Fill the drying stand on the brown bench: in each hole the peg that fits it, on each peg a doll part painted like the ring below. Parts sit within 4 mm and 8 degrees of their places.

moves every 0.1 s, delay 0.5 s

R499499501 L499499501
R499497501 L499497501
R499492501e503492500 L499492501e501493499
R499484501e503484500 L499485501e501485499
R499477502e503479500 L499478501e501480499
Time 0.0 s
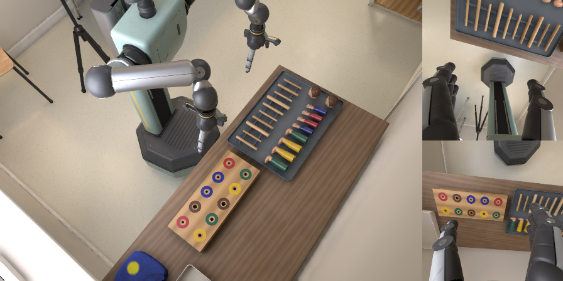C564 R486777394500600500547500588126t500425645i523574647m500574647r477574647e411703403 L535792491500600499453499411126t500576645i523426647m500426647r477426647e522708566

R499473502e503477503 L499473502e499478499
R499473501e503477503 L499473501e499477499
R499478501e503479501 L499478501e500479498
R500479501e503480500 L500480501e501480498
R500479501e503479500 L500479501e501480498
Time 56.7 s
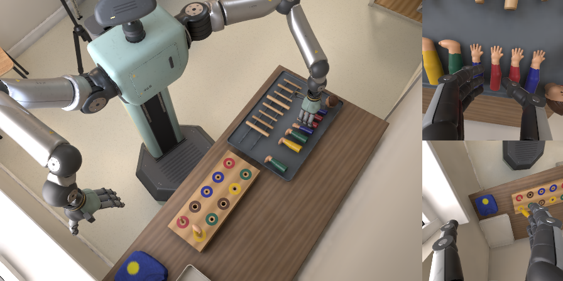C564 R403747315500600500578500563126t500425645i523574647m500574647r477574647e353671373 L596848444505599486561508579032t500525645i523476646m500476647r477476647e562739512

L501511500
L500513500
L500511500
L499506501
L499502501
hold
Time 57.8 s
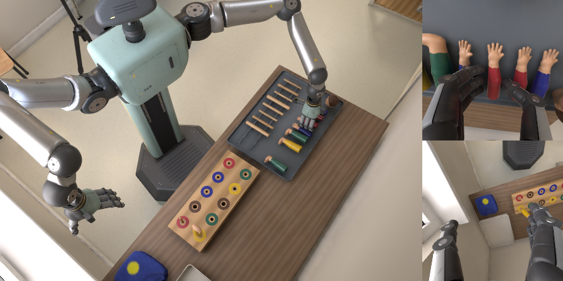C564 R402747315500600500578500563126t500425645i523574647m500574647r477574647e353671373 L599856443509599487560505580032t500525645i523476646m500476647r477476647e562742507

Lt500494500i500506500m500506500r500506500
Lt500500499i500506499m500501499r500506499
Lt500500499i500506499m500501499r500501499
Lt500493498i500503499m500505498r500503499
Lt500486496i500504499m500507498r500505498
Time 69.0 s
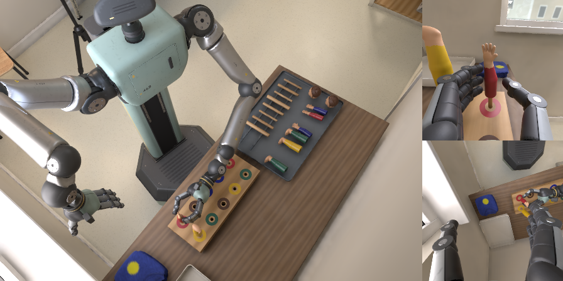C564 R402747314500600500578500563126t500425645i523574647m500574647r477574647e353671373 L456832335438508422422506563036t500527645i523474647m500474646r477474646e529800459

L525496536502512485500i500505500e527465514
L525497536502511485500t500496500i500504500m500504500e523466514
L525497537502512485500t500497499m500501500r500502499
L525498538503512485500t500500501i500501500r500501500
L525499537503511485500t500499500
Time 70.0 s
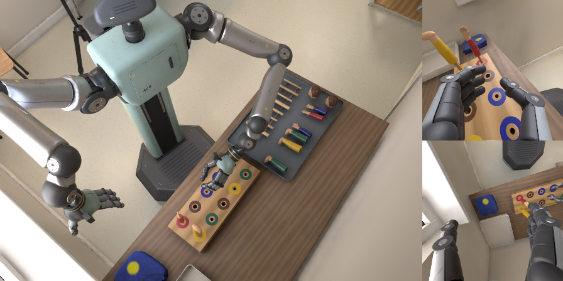C564 R402747314500600500578500563126t500425645i523574647m500574647r477574647e353671373 L482830369429548449460532586027t500523645i523479647m500478646r477480646e557768476

L524504537502512485500
L523505536503511485500
L523505536503511484500
L523506535503511485500
L523506536503511485500
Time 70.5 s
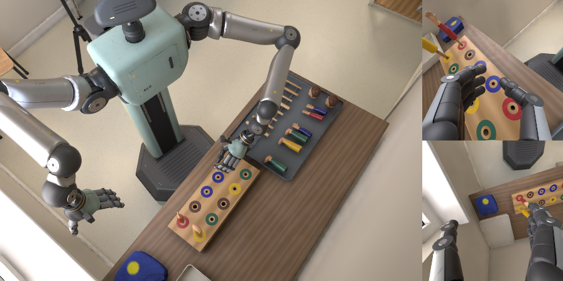C564 R402747314500600500578500563126t500425645i523574647m500574647r477574647e353671373 L496831389437569465489537592025t500521645i523480646m500479646r477479647e562753484

L522507536502512485500e501487510
L522508535502511484500
L523510536503511484500
L522511536503511485500
L521511535502511485500
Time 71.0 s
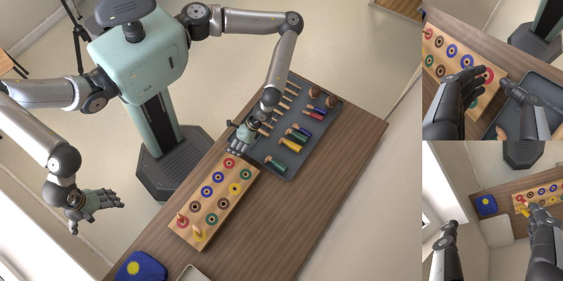C564 R402747314500600500578500563126t500425645i523574647m500574647r477574647e353671373 L512835410455587481521531593025t500522645i523480646m500479646r477479647e564745491

L520512533502511485500
L518513529503510486500e500497508
L514512524502508488500
L510509517501506491500
L506506512501504495500
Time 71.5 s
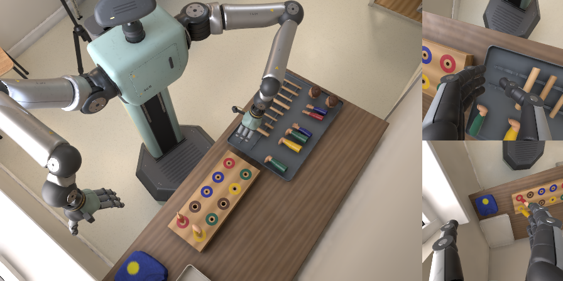C564 R402747315500600500578500563126t500425645i523574647m500574647r477574647e353671373 L524840427476597490545520587025t500522645i523480646m500479646r477479647e563742500

L503503506501502497500
L501502503
hold
hold
hold
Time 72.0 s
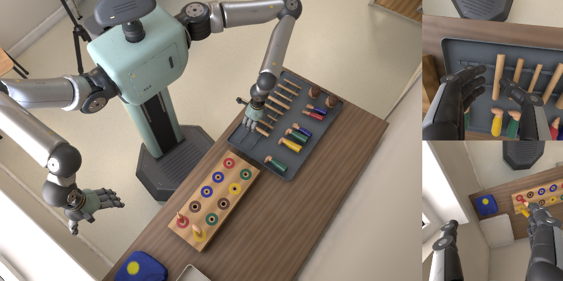C564 R402747315500600500578500563126t500425645i523574647m500574647r477574647e353671373 L533847440496600494561507579025t500522645i523480646m500479646r477479647e563742504

hold
hold
L499499500
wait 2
L499507500
L500514501
L500517501
L499515501
L499511501
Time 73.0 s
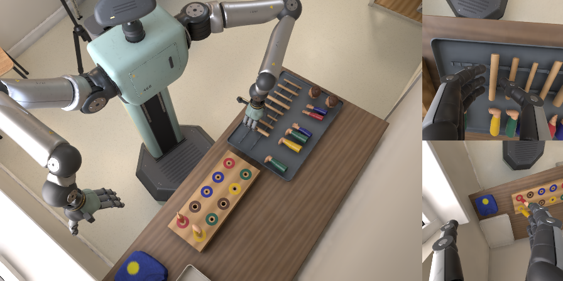C564 R402747315500600500578500563126t500425645i523574647m500574647r477574647e353671373 L534847441498600495562505578025t500522645i523480646m500479646r477479647e563742504

L499506500
hold
L500500501
Lt500499500i500501500m500501500r500502500
Lt500495500i500504500m500504500r500505500
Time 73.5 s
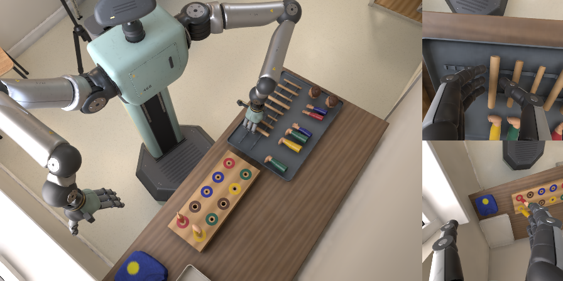C564 R402747315500600500578500563126t500425645i523574647m500574647r477574647e353671373 L534855441498600495562505578025t500522645i523480646m500479646r477479647e563746502

Lr500505500
Lt500495500i500504500m500504500r500505500
Lt500495500i500505500m500504500r500505500
Lt500495500m500504500r500505500
Lt500501500i500500501m500504500r500501500
Lt500501500i500499500m500504501
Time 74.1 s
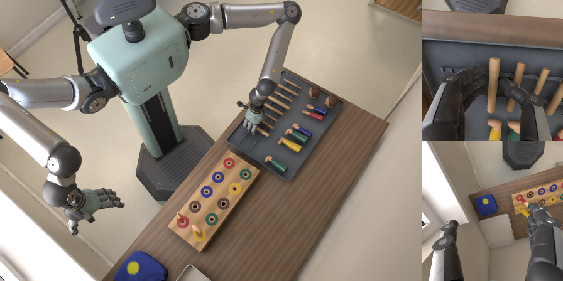C564 R402747315500600500578500563126t500425645i523574647m500574647r477574647e353671373 L534856441498600495562505578021t500520645i523481646m500481646r477482647e563746502

L499500501t500494498i500503499m500501500r500503499
Lt500488496i500506498m500503499r500506498
L499499501t500484494i500508497m500505497r500508497
L499496501t500486494
L500492500i500508497m500506497r500508497
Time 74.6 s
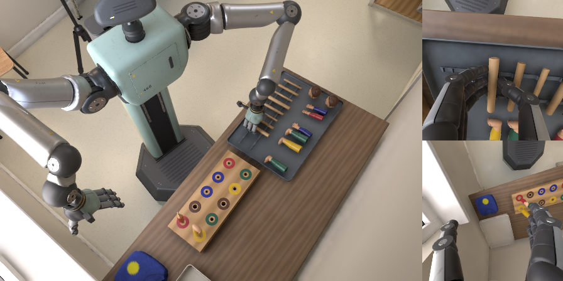C564 R402747315500600500578500563126t500425645i523574647m500574647r477574647e353671373 L534856441498600495562505578014t500517645i523484647m500485647r477486647e563746502

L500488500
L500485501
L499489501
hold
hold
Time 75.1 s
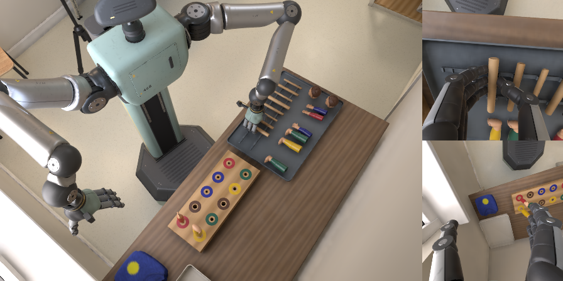C564 R402747315500600500578500563126t500425645i523574647m500574647r477574647e353671373 L534854441498600495562505578012t500515645i523485647m500485646r477486647e563746502

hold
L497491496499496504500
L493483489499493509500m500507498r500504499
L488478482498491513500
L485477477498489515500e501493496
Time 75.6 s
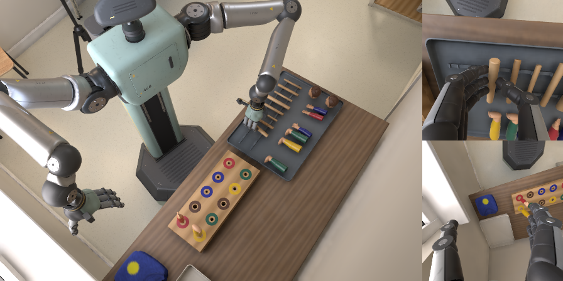C564 R402747315500600500578500563126t500425645i523574647m500574647r477574647e353671373 L534850441498600495562505578010t500514644i523486646m500486646r477489646e563744503

L483478474498489516500e502494492
L481480471498489516500e502496489
L480484471498489515500
L480485470498489515500
L479488470498489516500
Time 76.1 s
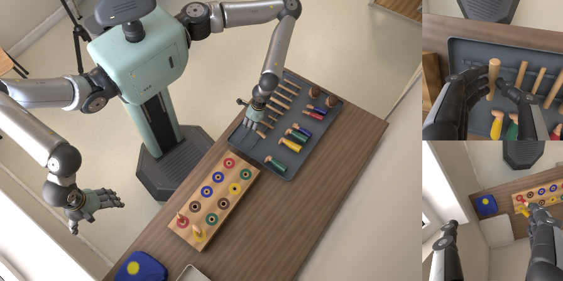C564 R402747315500600500578500563126t500425645i523574647m500574647r477574647e353671373 L529842434482598492549516586010t500513644i523486646m500486646r477489646e563742504

L479488469497488516500
L479490470497489515500
L479491469497488516500
L478492469497488516500e500513489
L479493469497489515500t500489496m500508497e499513490
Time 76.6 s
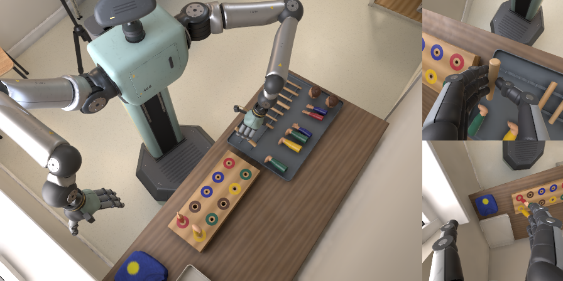C564 R402747315500600500578500563126t500425645i523574647m500574647r477574647e353671373 L518834419459590484526529592010t500513644i523486646m500486646r477489646e564742497

L479493469497489515500e499514488
L478494469498488515500e498517489
L477495469498488516500
L478495469497488516500
L478496469497488516500
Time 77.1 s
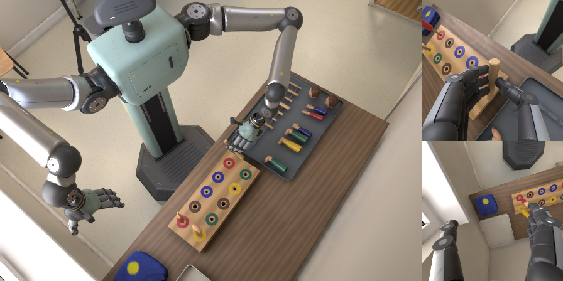C564 R402747315500600500578500563126t500425645i523574647m500574647r477574647e353671373 L504828399438572468493535593010t500513644i523486646m500486646r477489646e563749492

L478497469497489515500
L477498468497489515500
L477499468497488515500
L477500469497488515500e487530486
L477501469498488515500e484531484
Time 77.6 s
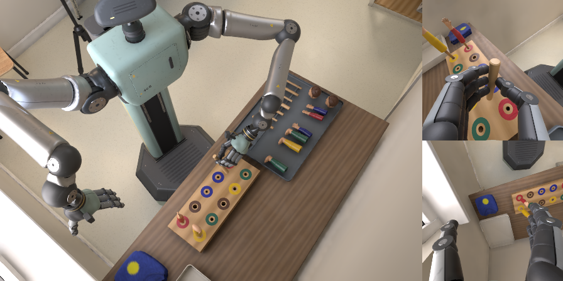C564 R402747314500600500578500563126t500425645i523574647m500574647r477574647e353671373 L492825382428551452463531588010t500513644i523486646m500486646r477489646e561760486

L477503468498488515500e480535484
L476505470497488515500e477537484
L479506474497489514500e476534487
L482507478498490513500e475531489
L488506485498492509500e480523492
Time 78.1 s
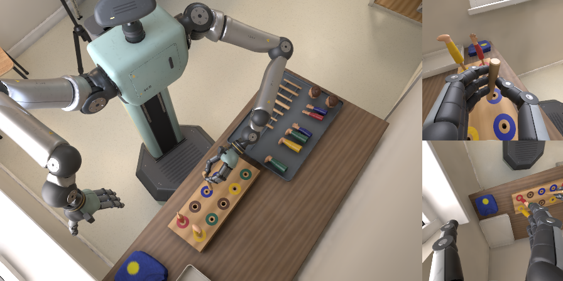C564 R402747314500600500578500563126t500425645i523574647m500574647r477574647e353671373 L479825364429528436439519577010t500513644i523486646m500486646r477489646e554776478

L492505491499494506500
L496503495
L497501498499499502500
L500500500499499501500
hold
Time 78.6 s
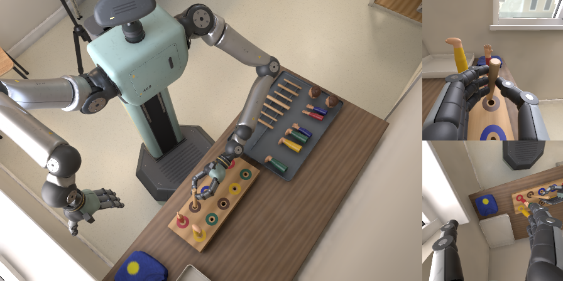C564 R402747314500600500578500563126t500425645i523574647m500574647r477574647e353671373 L469827351436510424424505565010t500513644i523486646m500486646r477489646e542793472

Lm500509496r500503499
hold
hold
hold
hold
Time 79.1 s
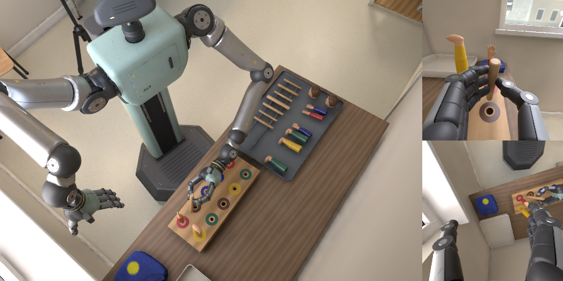C564 R402747314500600500578500563126t500425645i523574647m500574647r477574647e353671373 L467829348439506421421502561010t500513644i523486646m500486646r477489646e539796472

L500500502
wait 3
L501497502505500498500
L501496502511500495500
L502495502514500494500
L501496502514500494500
L501497502512500494500
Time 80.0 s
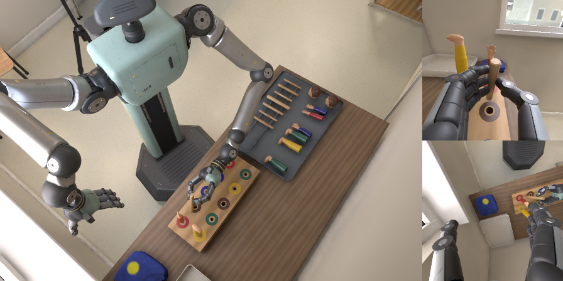C564 R402747314500600500578500563126t500425645i523574647m500574647r477574647e353671373 L467829349439506421421502561010t500514645i523486646m500486646r477489646e539796472

L501499502508500496500
L501499502505500498500
hold
hold
hold
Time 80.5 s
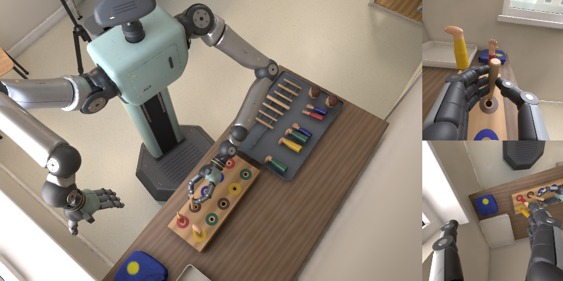C564 R402747314500600500578500563126t500425645i523574647m500574647r477574647e353671373 L468828349441530425421497561010t500514645i523486646m500486646r477489646e545788469

hold
L500501501
L500503501
L500504501
L500505501
L500504501
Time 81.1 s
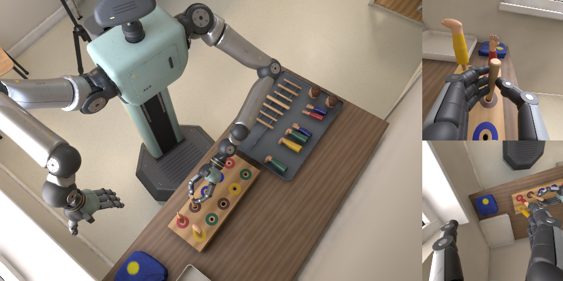C564 R402747314500600500578500563126t500425645i523574647m500574647r477574647e353671373 L468828349442535426420495560010t500514645i523486646m500486646r477489646e546786468

L499502501
L499501501
L500501501
L500501501e501498498
L500501502
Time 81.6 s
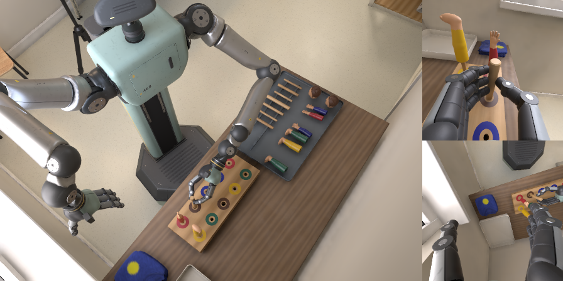C564 R402747314500600500578500563126t500425645i523574647m500574647r477574647e353671373 L468831349442535426420496560010t500514645i523486646m500486646r477489646e545787468

L500501501
L500503501
L500505501
L500505502
L500505502
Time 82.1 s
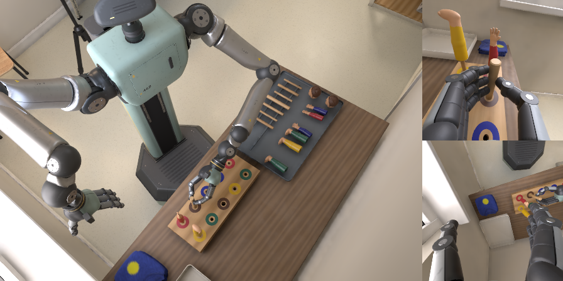C564 R402747314500600500578500563126t500425645i523574647m500574647r477574647e353671373 L468832349442535426420496560010t500514645i523486646m500486646r477489646e545787467

L500505502
L500505501
L500505501
L500505501
L501504502
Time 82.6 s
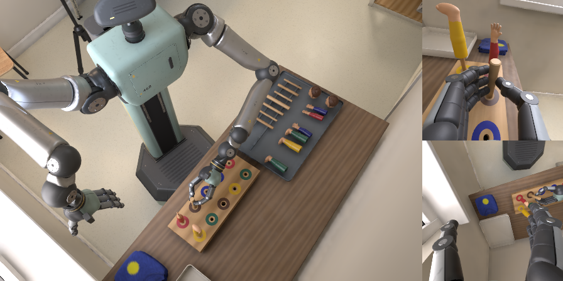C564 R402747314500600500578500563126t500425645i523574647m500574647r477574647e353671373 L468835349442535426420495560010t500514645i523486646m500486646r477489646e544788467

L500504502
L500502501
hold
L500499501
hold
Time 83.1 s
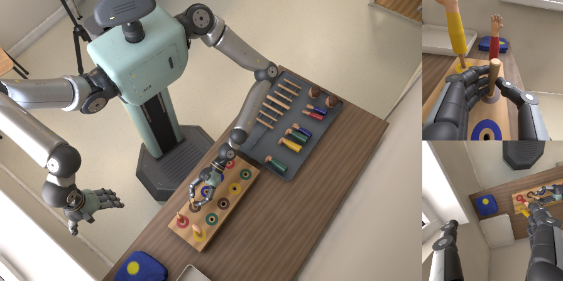C564 R402747314500600500578500563126t500425645i523574647m500574647r477574647e353671373 L468838349442535426420495560010t500514645i523487646m500486646r477489646e543790467

hold
hold
hold
hold
Lt500495498i500503499m500505498r500502499
Lt500501500i500501500m500501500r500501500
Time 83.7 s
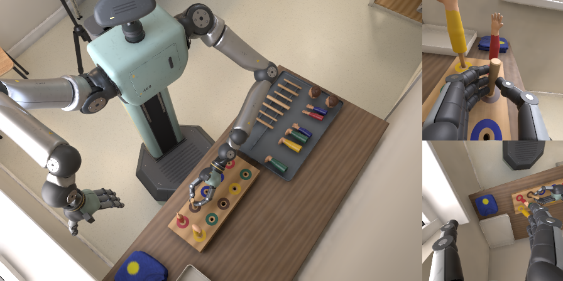C564 R402747314500600500578500563126t500425645i523574647m500574647r477574647e353671373 L468838349442535426420495560010t500514645i523487646m500486646r477489646e543790467

Li500499500m500499500r500499500
hold
Lt500501500i500498500m500499500r500498500
Lm500499500r500498500
Lt500505500i500495500m500495500r500494500
Lt500506500i500495500m500494500r500493500
Lt500505500i500497500m500495500
Lm500498500r500496500
Lm500501500
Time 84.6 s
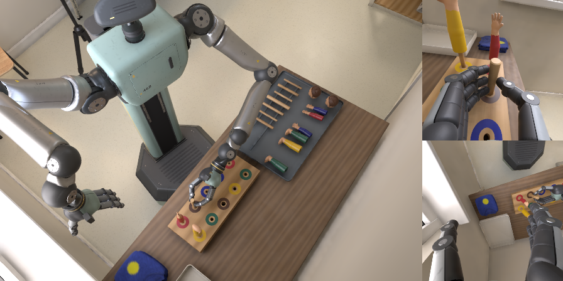C564 R402747314500600500578500563126t500425645i523574647m500574647r477574647e353671373 L468838349442535426420495560014t500516645i523484646m500484646r477488646e543790467

Lm500501500
L502498504t500502500i500498500m500499500r500498500
L505496508500501499500
L510494514500504496500
L515491520500508492500
L519490527501511489500
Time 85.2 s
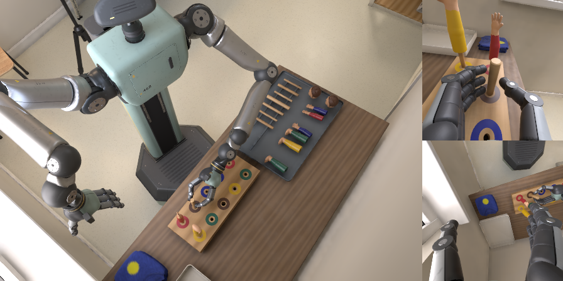C564 R402747314500600500578500563126t500425645i523574647m500574647r477574647e353671373 L468838349442535426420495560024t500521645i523481646m500480646r477480646e543790467

L522490532502513487500
L525490536501514486500t500497500i500503500m500503500r500503500e521464514
L526492537501514486500t500497499i500501500m500501500r500501500
L525494537502514487500t500493498i500503499m500503499r500503499
L525495537502514486500t500499500i500501500m500501500r500501500
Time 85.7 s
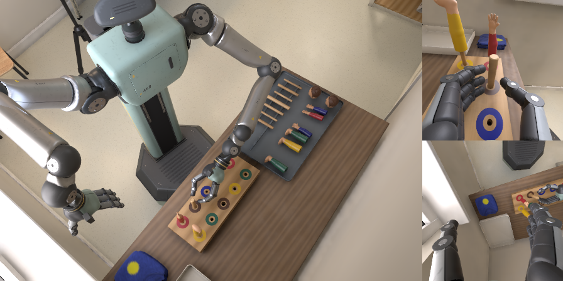C564 R402747314500600500578500563126t500425645i523574647m500574647r477574647e353671373 L473835355440540431425502566027t500523645i523479646m500478646r477479646e549782472

L524496537502514486500t500497500i500501500
L524498537502515486500t500494498i500503499m500503499r500503499e509472513
L525499538502515486500t500501501i500501501m500501501r500500501e507474511
L524500537501514487500t500502501e505478513
L524501537501514487500i500499501r500499501
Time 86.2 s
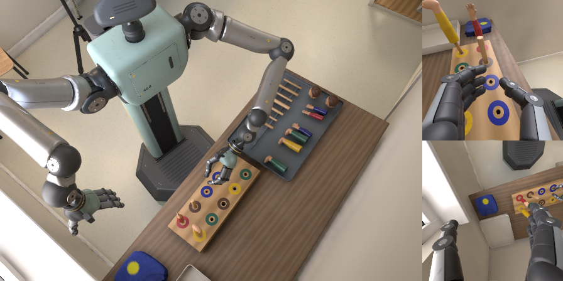C564 R402747314500600500578500563126t500425645i523574647m500574647r477574647e353671373 L487832374437557447447517583021t500519644i523481646m500480646r477481646e559765481

L524503537502514486500
L523503536502514486500
L523504537502514486500
L523505537502514486500
L523506537502514486500e500487512
